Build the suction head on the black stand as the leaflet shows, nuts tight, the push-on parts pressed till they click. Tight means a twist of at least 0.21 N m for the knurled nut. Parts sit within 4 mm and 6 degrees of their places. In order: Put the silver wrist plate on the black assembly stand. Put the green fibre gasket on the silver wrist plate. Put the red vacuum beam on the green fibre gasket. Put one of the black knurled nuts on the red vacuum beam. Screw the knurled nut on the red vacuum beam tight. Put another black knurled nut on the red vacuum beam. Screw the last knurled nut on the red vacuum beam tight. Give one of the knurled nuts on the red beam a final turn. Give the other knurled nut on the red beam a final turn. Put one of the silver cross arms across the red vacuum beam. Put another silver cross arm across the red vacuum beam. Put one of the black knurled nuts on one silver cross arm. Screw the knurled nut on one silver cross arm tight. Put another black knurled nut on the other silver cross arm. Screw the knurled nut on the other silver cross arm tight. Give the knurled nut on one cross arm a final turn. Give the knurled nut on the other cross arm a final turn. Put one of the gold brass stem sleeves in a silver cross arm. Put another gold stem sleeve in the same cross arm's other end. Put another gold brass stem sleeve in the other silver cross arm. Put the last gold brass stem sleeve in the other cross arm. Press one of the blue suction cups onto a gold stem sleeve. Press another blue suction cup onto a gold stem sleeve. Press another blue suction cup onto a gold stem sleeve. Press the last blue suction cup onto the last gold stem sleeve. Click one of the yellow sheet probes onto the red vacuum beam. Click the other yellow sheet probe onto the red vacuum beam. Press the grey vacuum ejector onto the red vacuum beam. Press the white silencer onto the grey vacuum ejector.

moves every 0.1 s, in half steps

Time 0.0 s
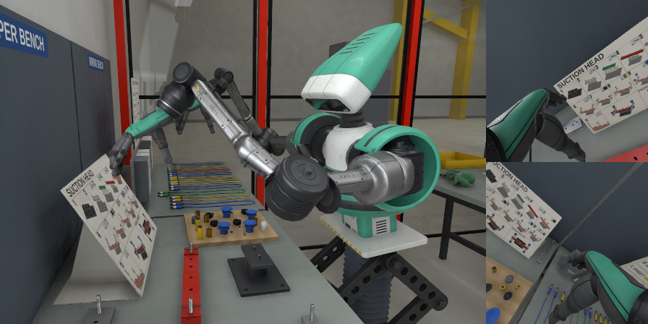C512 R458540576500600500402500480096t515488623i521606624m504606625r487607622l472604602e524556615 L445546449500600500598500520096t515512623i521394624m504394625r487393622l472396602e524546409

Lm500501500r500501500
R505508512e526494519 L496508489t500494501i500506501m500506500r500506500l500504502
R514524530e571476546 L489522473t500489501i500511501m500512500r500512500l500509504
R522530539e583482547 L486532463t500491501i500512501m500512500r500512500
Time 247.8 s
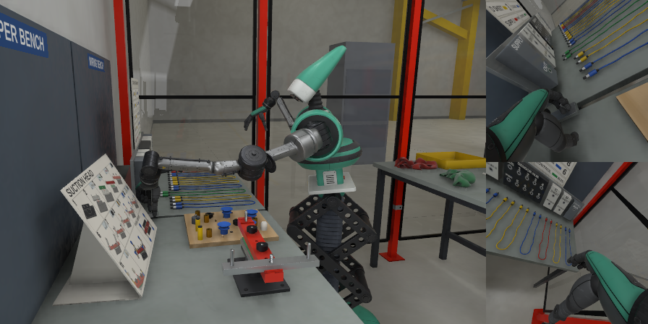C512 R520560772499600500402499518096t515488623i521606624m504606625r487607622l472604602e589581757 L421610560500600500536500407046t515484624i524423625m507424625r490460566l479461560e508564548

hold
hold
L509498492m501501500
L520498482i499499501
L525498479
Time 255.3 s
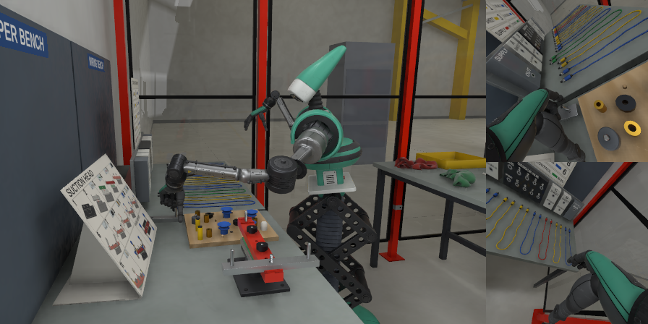C512 R520560772499600500402499518096t515488623i521606624m504606625r487607622l472604602e589581757 L442611555500600500536500407072t515512623i515395624m506457574r490460566l479461560e530568526

L493446502
L481440508500502500500
L458456517500504500500
L440482523500506500500
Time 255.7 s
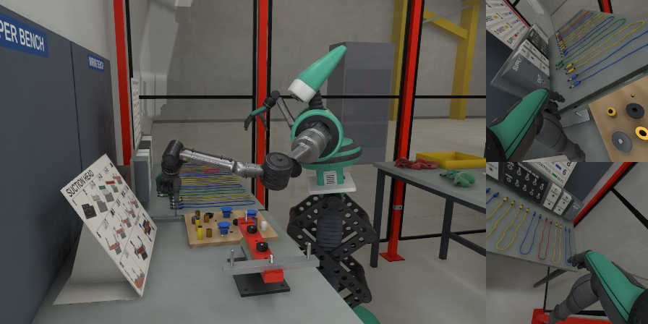C512 R521560772499600501402499518096t515488623i521606624m504606625r487607622l472604602e589581757 L438600557500600500535500406072t515512623i515395624m506457574r490460566l479461560e524566530

L443498523500506500500
L459502515
L481502508
hold
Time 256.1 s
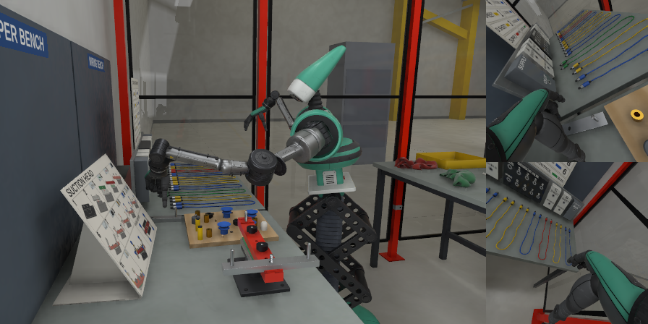C512 R520561772499600500402499518096t515488623i521606624m504606625r487607622l472604602e589581757 L429600560500600500532500405072t515512623i515395624m506457574r490460566l479461560e515565539

hold
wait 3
L500500500
hold
Li501500500m500500503
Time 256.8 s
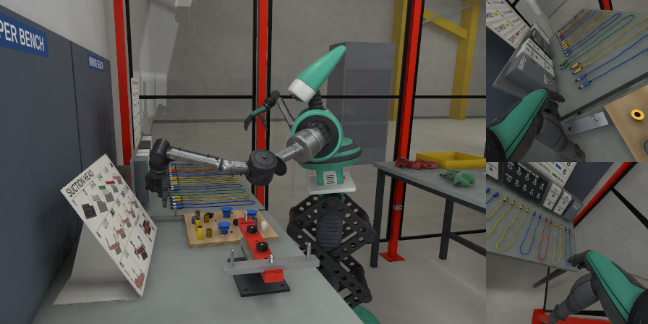C512 R520560772499600500402499518096t515488623i521606624m504606625r487607622l472604602e589581757 L429600560500600500532500405072t515512623i515395624m506457574r490460566l479461560e515565538

Li503499500m499497519
Li506499500m499478540
Li507500500m500453544
Lm501449528
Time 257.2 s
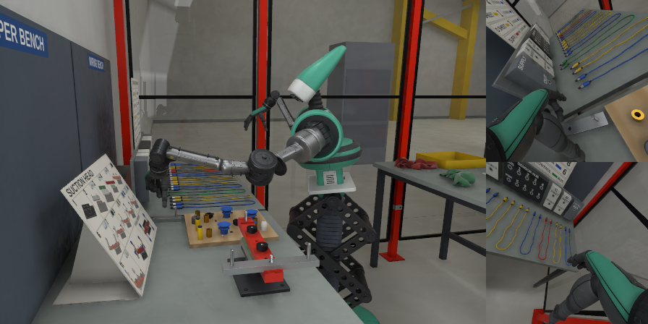C512 R520560772499600500402499518096t515488623i521606624m504606625r487607622l472604602e589581757 L429600560500600500532500405083t515512623i521394624m505435616r490460566l479461560e515565538

Lm501461509
Lm501479500
hold
hold
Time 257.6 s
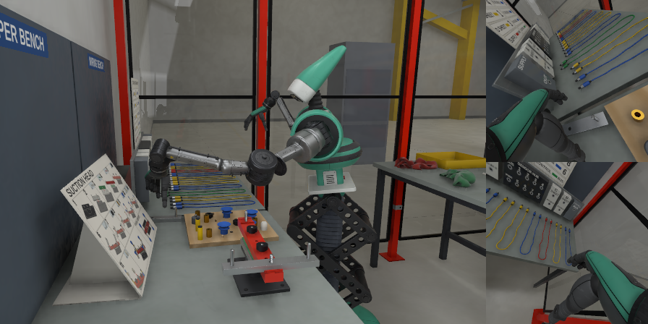C512 R520560772499600500402499518096t515488623i521606624m504606625r487607622l472604602e589581757 L429600560500600500532500405096t515513623i524395624m506395625r490460566l479461560e515565538

Lm500499500
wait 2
L501500498
L502500494 B500500498
L503498490 B500500496
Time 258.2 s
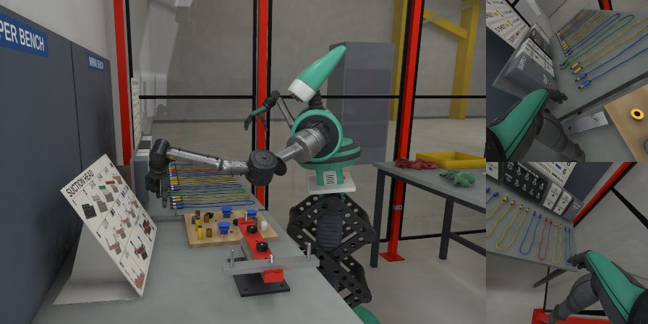C512 R521560773499600500402499519096t515488623i521606624m504606625r487607622l472604602e590581757 L429600560500600500532500405096t515512623i524395624m506393625r490460566l479461560e515565538

L506498487500498500500 B500500494
L510500482500496500500 B500500492
L512500479500496500500 B500500490
L514498473500496500500 B500500489
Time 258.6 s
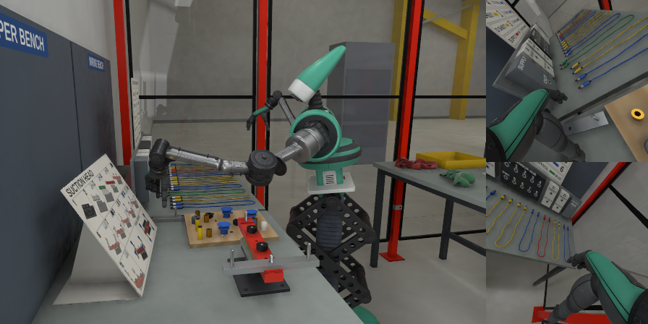C512 R524560774499600500402499521096t515488623i521606624m504606625r487607622l472604602e592581757 L429600560500600500532500405096t515512623i524395624m506393625r490460566l479461560e515565538

L516500471500494500500 B500500487
L517498467500494500500 B500500485
L519500464500494500500 B500500484
L520500460500494500500 B500500483
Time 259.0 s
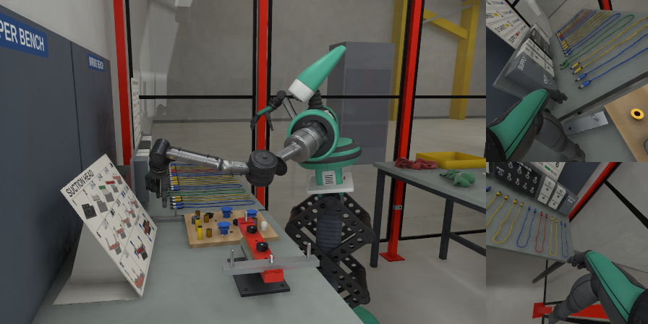C512 R529560777499600500403499525096t515488623i521606624m504606625r487607622l472604602e597581757 L429600560499600500532500405096t515512623i524395624m506393625r490460566l479461560e515565536

L523500457500492500500 B500500481
L524498455500492500500 B500500479
L525498451500492500500 B500500478
L526500449501490498500 B500500478
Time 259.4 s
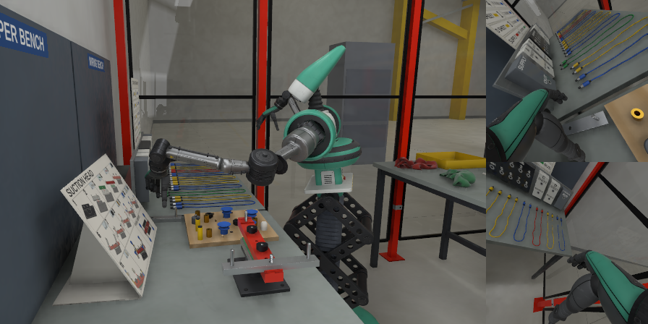C512 R539560781499600500405499531096t515488623i521606624m504606625r487607622l472604602e605581757 L429600560499600500532500405096t515512623i524395624m506393625r490460566l479461560e516564534

L528500448501490498500e536478465 B500500477
L528500448500490500500 B500500476
L529500446498490499500 B500500475
L529500446500490500500 B500500475
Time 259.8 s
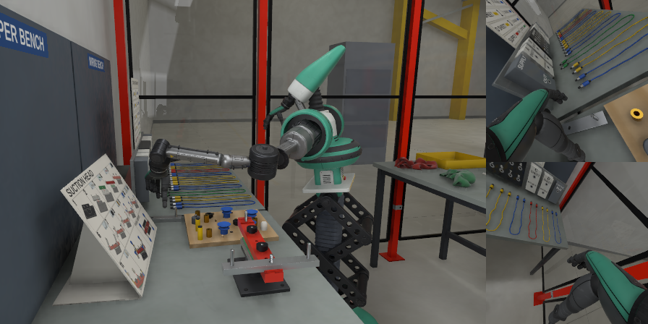C512 R550560784499600501408499538096t515488623i521606624m504606625r487607622l472604602e613581755 L429601560500600500532500405096t515512623i524395624m506393625r490460566l479461560e516559532

L529498446500492500500 B500500475
L530500444500492500500 B500500476
L529498446500490500500 B500500475
L529498446500490500500 B500500475
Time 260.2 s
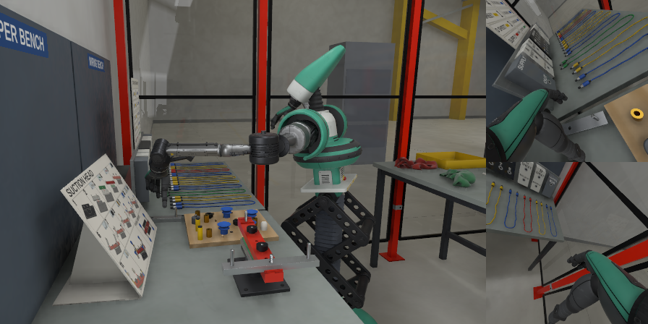C512 R560560786499600501411499545096t515488623i521606624m504606625r487607622l472604602e621581753 L429600560499600500532500405096t515512623i524395624m506393625r490460566l479461560e517548530

L528498448501492498500 B500500476
L525500448500490500500 B500500477
L525500448500490500500 B500500477
L526498449500492500500 B500500478
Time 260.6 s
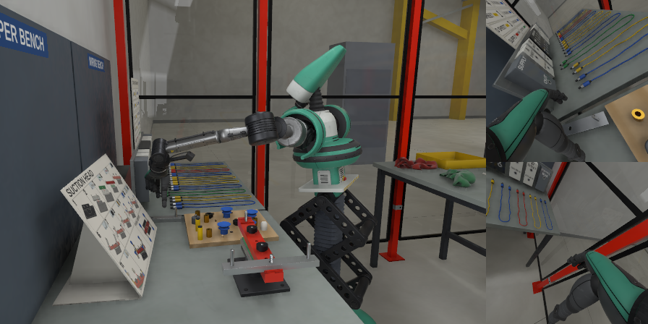C512 R571561788499600501414499551096t515488623i521606624m504606625r487607622l472604602e630581751 L429600560500600500532500405096t515512623i524395624m506393625r490460566l479461560e515533533

L525500453500492500500 B500500479
L523500457500492500500 B500500480
L521500458501492498500 B500500481
L519500461500494497500 B500500482
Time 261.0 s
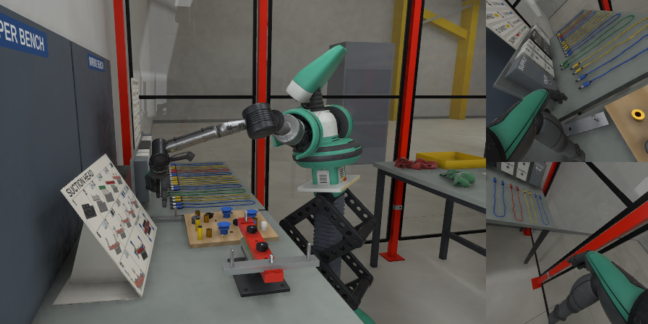C512 R580560789499600501417499556096t515488623i521606624m504606625r487607622l472604602e636581748 L429600560500600500532501405096t515512623i524395624m506393625r490460566l479461560e513527537

L518500466498494499500 B500500484
L517500470500494500500 B500500486
L516500471500494500500 B500500488
L512500476 B500500489
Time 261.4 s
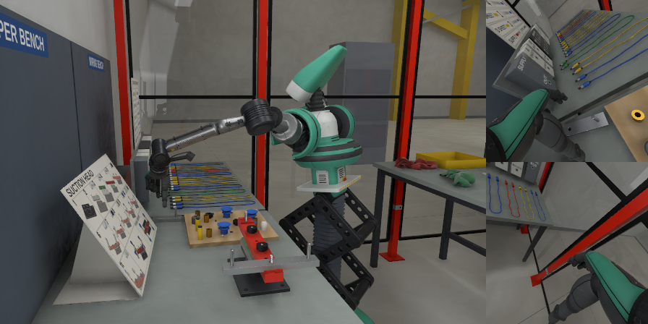C512 R586560790499600501419499559096t515488623i521606624m504606625r487607622l472604602e641581746 L429600560500600500532500405096t515512623i524395624m506393625r490460566l479461560e512525539

L509498479500498500500 B500500491
L507498485500498500500 B500500493
L505500488 B500500495
L504500493500498500500 B500500496
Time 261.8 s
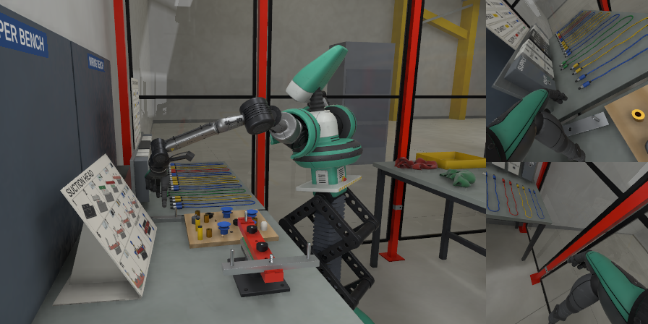C512 R589560790500600501420499561096t515488623i521606624m504606625r487607622l472604602e644581745 L429600560500600500531500405096t515512623i524395624m506393625r490460566l479461560e511524540

hold
hold
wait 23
L496500499t500494501i500504501m500502500
L493502499500502500500t500488501i500513501m500508500
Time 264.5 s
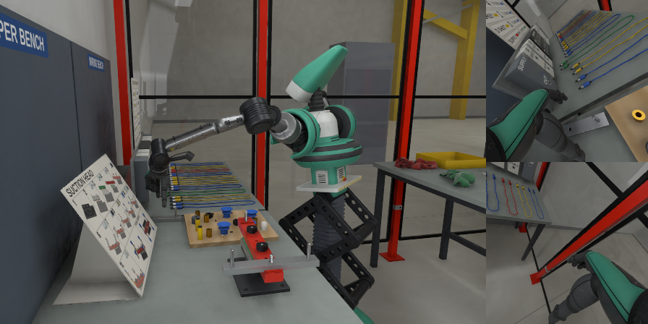C512 R589560790500600501421499561096t515488623i521606624m504606625r487607622l472604602e644581745 L429600560500600500532500405096t515511623i524396624m506394625r490460566l479461560e511524540

L487504500500504500500t500484501i500517501m500513500e491524498
L486504501500506500500t500487500i500514500m500513500e487532497
L483504499500508500500t500487500i500513500m500512500e484534500
L483506499500510500500t500488500i500507500m500512500e479534503
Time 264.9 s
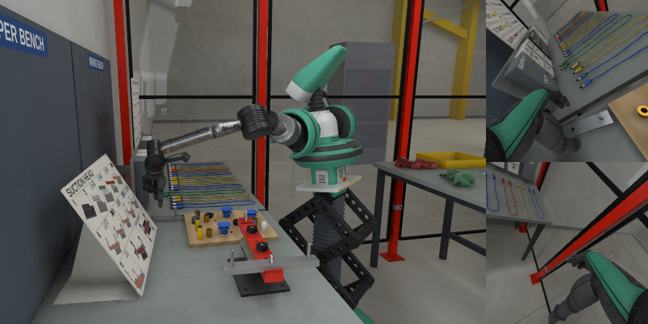C512 R589560790500600501420499561096t515488623i521606624m504606625r487607622l472604602e644581745 L426601560500600500529500404069t515495624i524413625m506408625r490460566l479461560e508529540

L479510501500512500500t500494500i500506500m500512500
L479514501500512500500t500496500i500504500m500505500
L480518499500512500500t500497500m500505500
L483518499500512500500t501493499i500503500r500500499l500500499
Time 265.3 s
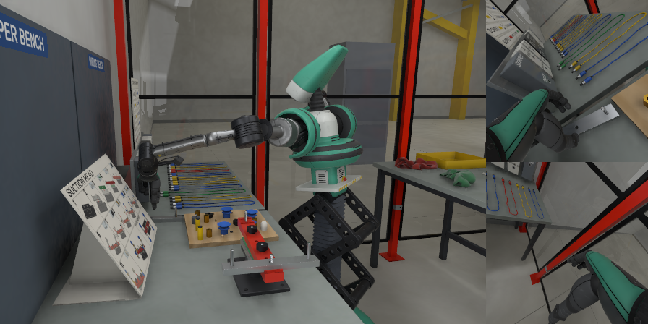C512 R589560790500600501421499561096t515488623i521606624m504606625r487607622l472604602e644581745 L422604560500600501520501402050t515486624i524422625m506420625r490460566l479461560e503538542

L487518500497512500500t500499500i500501500m500502500r499500500l500501500
L490518500497510500500t500495500i500503500m500503500r500500499
L494516501500508500500t500502500i500500501m500501500r500500501
L497514500500506500500t500502500i500499500
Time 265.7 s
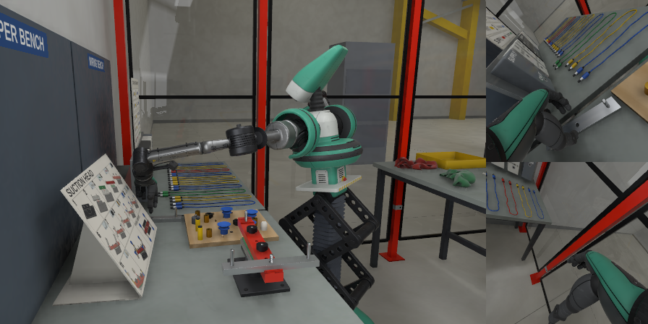C512 R589560790500600501421499561096t515488623i521606624m504606625r487607622l472604602e644581745 L419608560500600500512500401042t515481624i524424625m506424625r490460566l478461560e499545545

L498512499500504500500m500499500
L498510499
hold
hold
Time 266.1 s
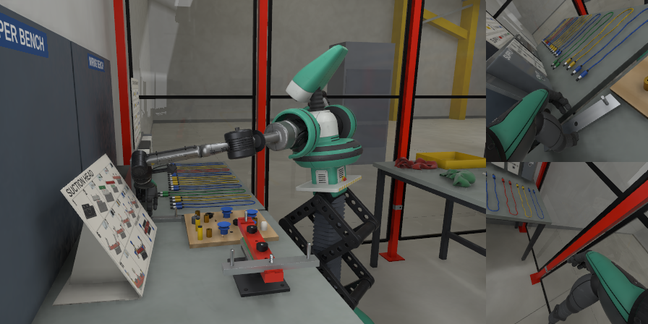C512 R589560790500600501421499561096t515488623i521606624m504606625r487607622l472604602e644581745 L419610560500600500510500400046t515483624i524423625m506423625r490460566l478461560e498547546

hold
hold
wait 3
L501512498
L503526497500498500500
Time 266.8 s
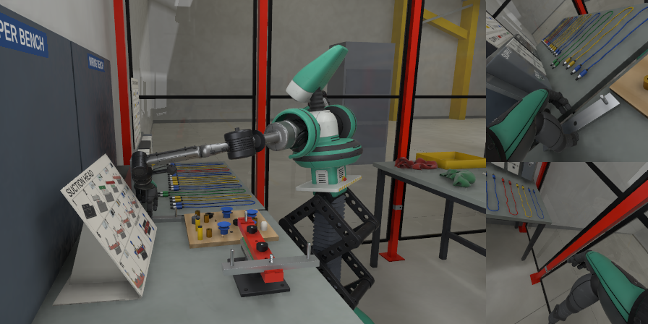C512 R589560790500600501421499561096t515488623i521606624m504606625r487607622l472604602e644581745 L419612560500600500510500401046t515483624i524423625m506423625r490460566l478461560e498547546

L503532497
L501526498
L501516498
hold
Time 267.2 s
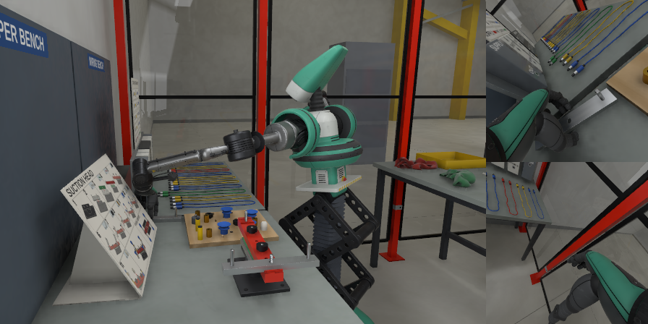C512 R589560790500600501421499561096t515488623i521606624m504606625r487607622l472604602e644581745 L419616559500600500511500401046t515483624i524423625m506423625r490460566l478461560e497549547

L500500500
hold
Lt500497500i500502500m500503500
L499498502500498500500t500492500i500508500m500508500
Lt500488500i500511500m500512500
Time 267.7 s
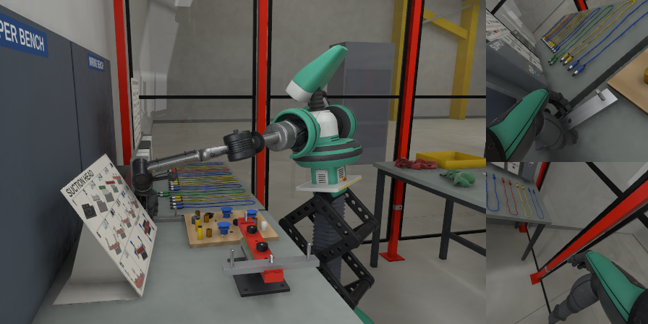C512 R589560790500600501421499561096t515488623i521606624m504606625r487607622l472604602e644581745 L419616560500600500512500401035t515478624i524428625m506428625r490460566l478461560e497549547

Lt500489500i500511500m500510500
Lt500495499i500502500m500502499r500500499l500499499
Lt502485495i499504498m500506496r500500497l501499498
Lt503474490i498510496m500511494l501499497
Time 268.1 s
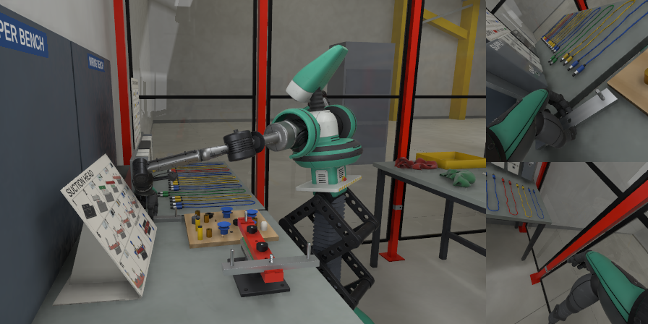C512 R589560790500600501421499561096t515488623i521606624m504606625r487607622l472604602e644581745 L419616560500600500512500401025t515473624i523432625m506432624r490460565l479461558e498549547

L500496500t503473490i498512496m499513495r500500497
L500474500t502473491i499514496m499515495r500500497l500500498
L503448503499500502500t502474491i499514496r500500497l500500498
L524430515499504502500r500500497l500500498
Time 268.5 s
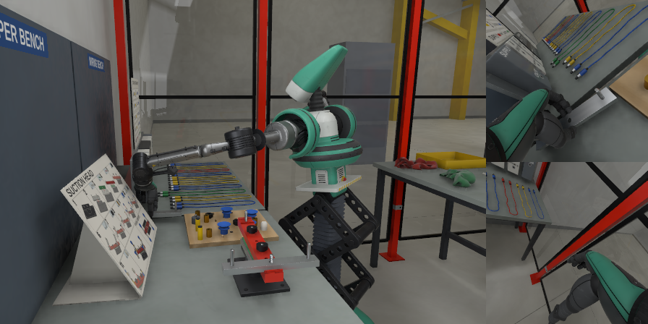C512 R589560790500600501421499561096t515488623i521606624m504606625r487607622l472604602e644581745 L419610560500600500511500401024t515472624i524433625m506433625r490460561l479460555e498546546

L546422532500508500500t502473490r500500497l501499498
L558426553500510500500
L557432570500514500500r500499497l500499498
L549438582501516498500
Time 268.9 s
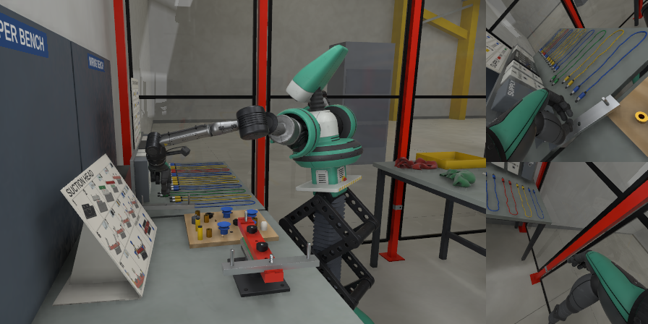C512 R589560790500600501421499561096t515488623i521606624m504606625r487607622l472604602e644581745 L430597570499600499504499400002t516458620i523441622m506441622r490460558l479459553e508529541

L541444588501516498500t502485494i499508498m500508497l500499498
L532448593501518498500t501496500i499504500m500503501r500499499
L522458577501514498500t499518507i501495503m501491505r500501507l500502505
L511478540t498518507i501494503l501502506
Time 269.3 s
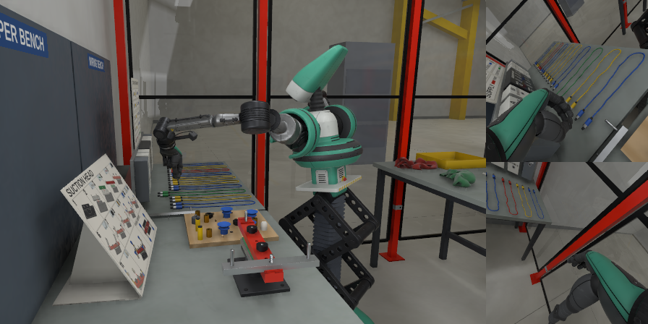C512 R589561790500600501421499561096t515488623i521606624m504606625r487607622l472604602e644581745 L437586588500600499493499400000t516454620i523442623m506444623r490460558l479459553e510525540

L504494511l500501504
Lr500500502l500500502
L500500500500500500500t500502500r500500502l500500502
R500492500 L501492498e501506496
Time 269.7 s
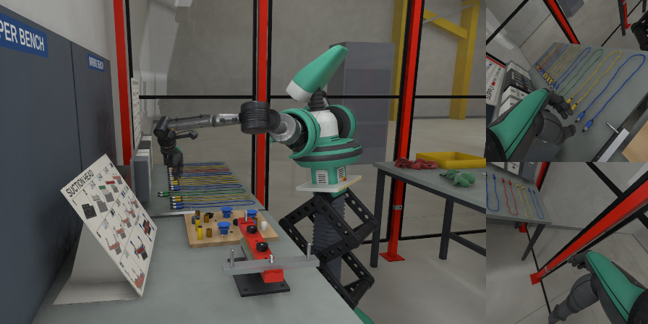C512 R589560790500600501421499561096t515488623i521606624m504606625r487607622l472604602e644581745 L437585589500600499492499400017t515469624i524437626m507437625r490460565l479461558e510525540

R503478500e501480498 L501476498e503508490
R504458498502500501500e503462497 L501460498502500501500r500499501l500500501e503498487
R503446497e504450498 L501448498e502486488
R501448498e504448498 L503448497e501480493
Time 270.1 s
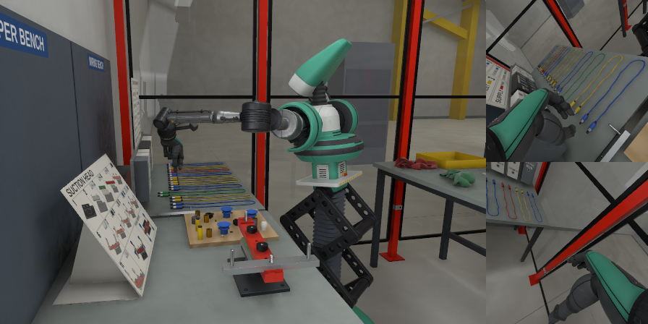C512 R589551789499600501420498561096t515488623i521606624m504606625r487607622l472604602e644574745 L437576589499600500492500400018t515469624i524437626m507437625r490460566l479461559e511525538

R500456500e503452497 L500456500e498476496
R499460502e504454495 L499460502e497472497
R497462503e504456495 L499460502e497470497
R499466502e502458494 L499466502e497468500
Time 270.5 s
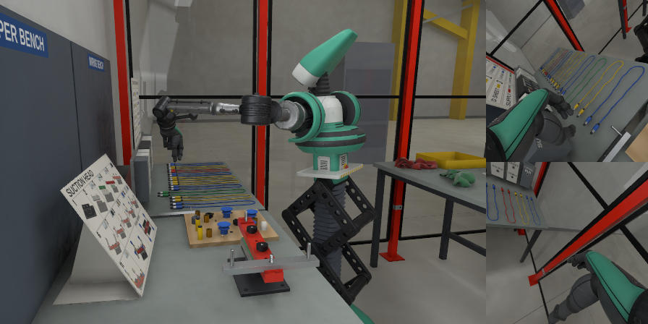C512 R589542790499600501421499561096t515488623i521606624m504606625r487607622l472604602e645564744 L437567589499600500492500400018t515469624i524437626m507437625r490460566l479460559e510519537

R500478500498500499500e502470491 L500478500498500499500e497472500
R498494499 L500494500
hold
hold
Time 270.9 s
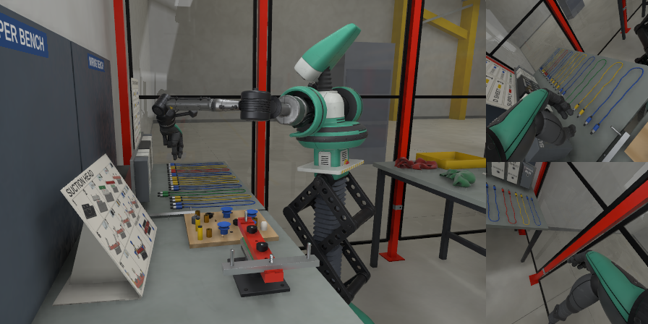C512 R589541789500600500420500561096t515488623i521606624m504606625r487607622l472604602e645560743 L437566589500600499492499400018t515469624i524437626m507437625r490460566l479460559e510516538

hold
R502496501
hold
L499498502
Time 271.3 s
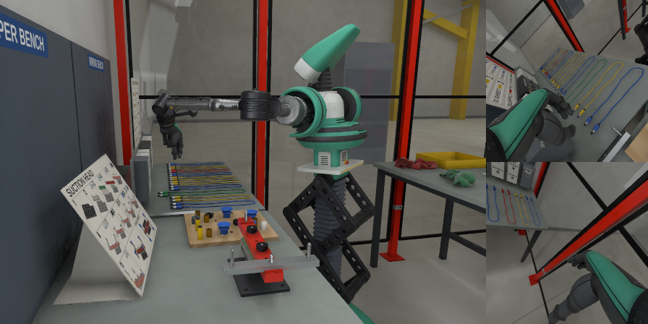C512 R589541790500600501420499561096t515488623i521606624m504606625r487607622l472604602e645560743 L437566589500600499492499400018t515469624i524437626m507437625r490460566l479460559e510516538

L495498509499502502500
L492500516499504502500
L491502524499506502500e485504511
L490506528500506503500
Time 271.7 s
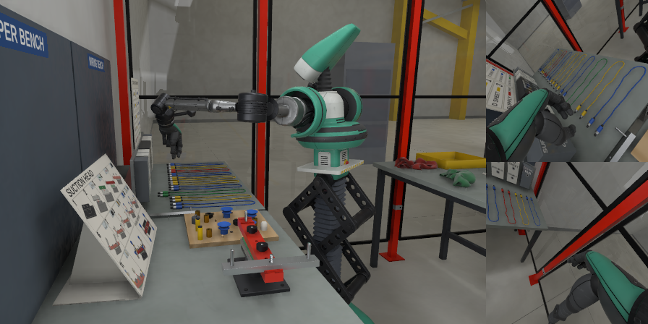C512 R589541790500600501421499561096t515488623i521606624m504606625r487607622l472604602e645560743 L436566593499600498489498401018t515469624i524437626m507437625r490460566l479460559e507517539

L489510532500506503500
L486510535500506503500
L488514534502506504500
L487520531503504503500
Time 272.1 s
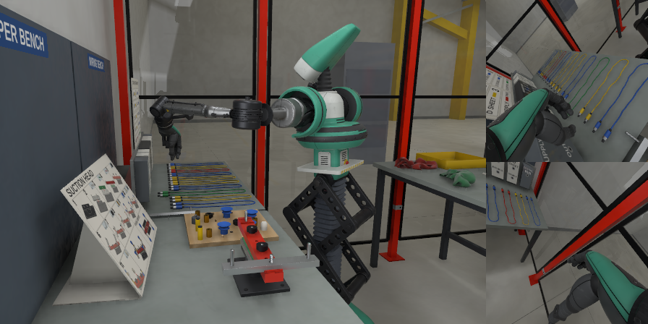C512 R589541790500600501420499561096t515488623i521606624m504606625r487607622l472604602e645560743 L433569600497600499485499401018t515469624i524437626m507437625r490460566l479460559e503523542

L488524524504502501500e487526513
Re499500502 L487528515506498502500e492544509
L489532504507494501500e498554506
L490542487508488499500e507564501
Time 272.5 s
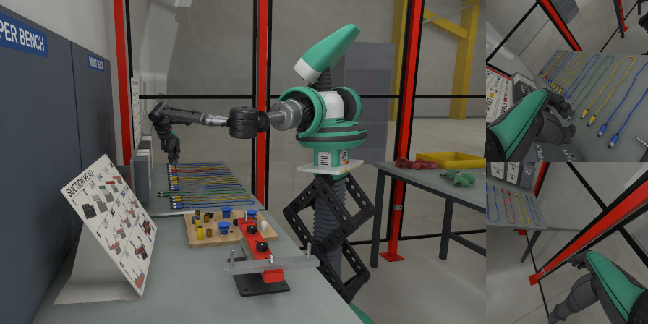C512 R589541790500600501421499561096t515488623i521606624m504606625r487607622l472604602e645560743 L431575603496600503486503401018t515469624i524437626m507437625r490460566l479460559e501529545

L490548468507484498500e515566497
L491542454505482497500e522552492
L493536448504480498500
L498536439503480497500
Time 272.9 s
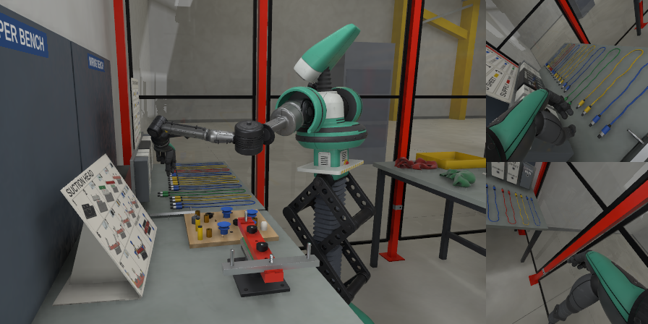C512 R589541790500600501420499561096t515488623i521606624m504606625r487607622l472604602e645560743 L429584593498600507500507400018t515469624i524437626m507437625r490460566l479460559e505541543

L502534434500480497500
L505530431500480497500e533526485
L507526431498480499500e531518484
L508520437497482497500e529514487
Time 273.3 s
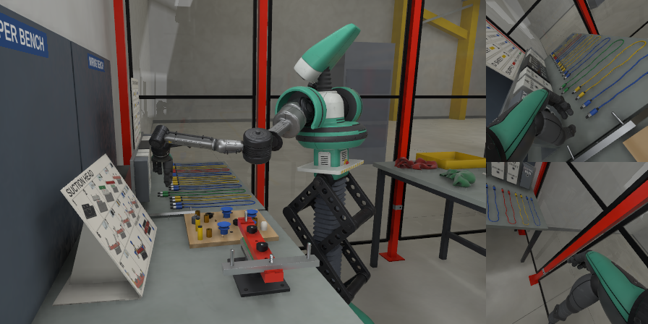C512 R589541790500600500420499561096t515488623i521606624m504606625r487607622l472604602e645560743 L430590579498600507515507401018t515469624i524437626m507437625r490460566l479460559e512548540

L508516449497486497500e522510489
L505512463497490497500e516506493
L503506477497494500500e509504495
hold
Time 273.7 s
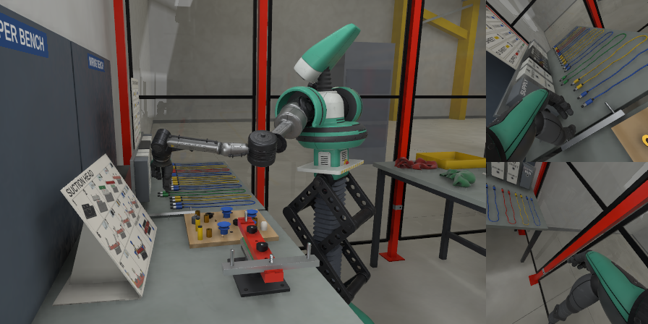C512 R589541790500600501420499561096t515488623i521606624m504606625r487607622l472604602e645560743 L431592572499600505522505403018t515469624i524437626m507437625r490460566l479460559e516550538

hold
hold
L500520500t500505500i500495500m500495500
L500542500t500508500i500492500m500492500
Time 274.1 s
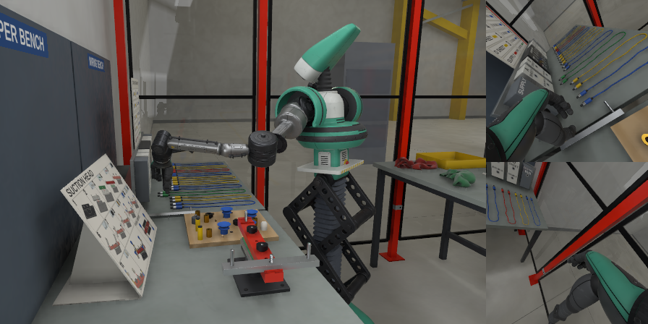C512 R589541790500600501420499561096t515488623i521606624m504606625r487607622l472604602e645560743 L431595572499600505521505402023t515472624i524434626m507434625r490460566l479460559e516550538

L500556500
L500558500501500498500i500496500
L500556500
L500548500
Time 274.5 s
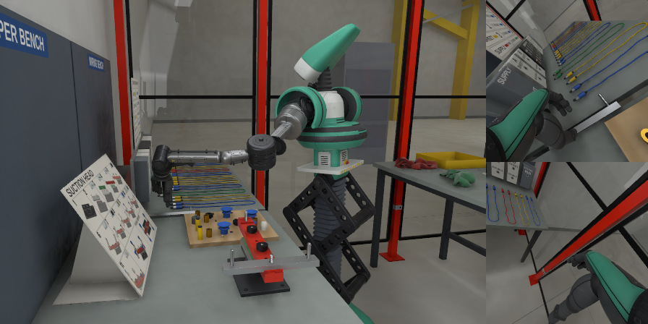C512 R589541790500600501420499561096t515488623i521606624m504606625r487607622l472604602e645560743 L431607572500600505521505402033t515477624i524429626m507429625r490460566l479460559e515553540

L500528500
hold
hold
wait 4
L501502498
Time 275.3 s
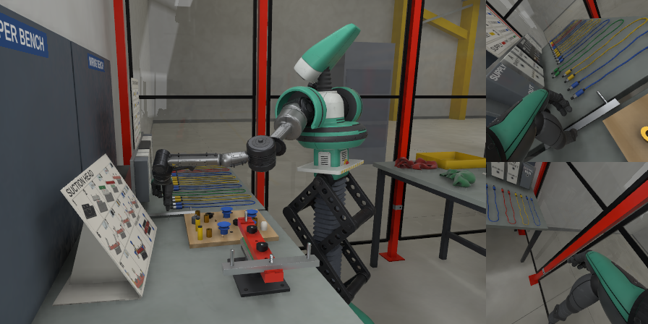C512 R589541790500600501420499561096t515488623i521606624m504606625r487607622l472604602e645560743 L431609572499600505521505402033t515477624i524429626m507429625r490460566l479460559e515554541

L503506497
L504508495
L504508495
L502510494e503496497
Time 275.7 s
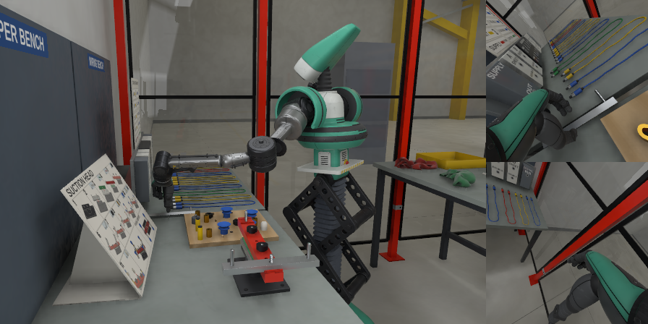C512 R589541790500600501420499561096t515488623i521606624m504606625r487607622l472604602e645560743 L432611571499600505521505402033t515477624i524429626m507429625r490460566l479460559e516555541

L501510496499500502500
L500510500
L500510503
L500512500
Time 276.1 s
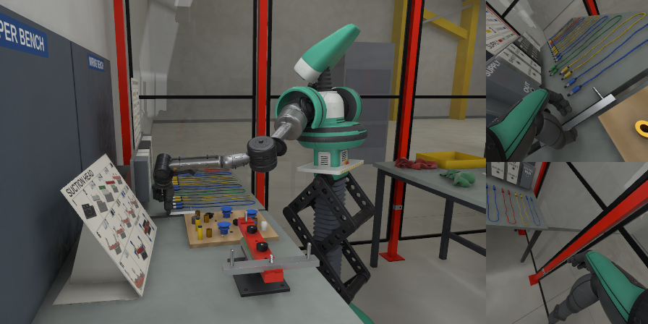C512 R589541790500600501420499561096t515488623i521606624m504606625r487607622l472604602e645560743 L432613570499600505521505402034t515477624i524429626m507429625r490460566l479460559e516555540

L500512500
L500512500
L500510500
L500510500
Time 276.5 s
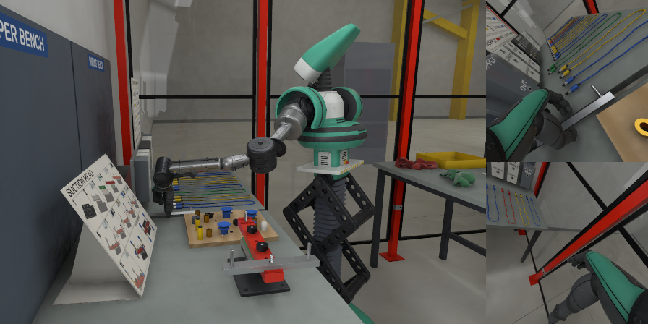C512 R589541790500600501420499561096t515488623i521606624m504606625r487607622l472604602e645560743 L432616570499600505521505402034t515477624i524429626m507429625r490460566l479460559e516556541

L500508500
L500506500
L500504500
L500500500
hold
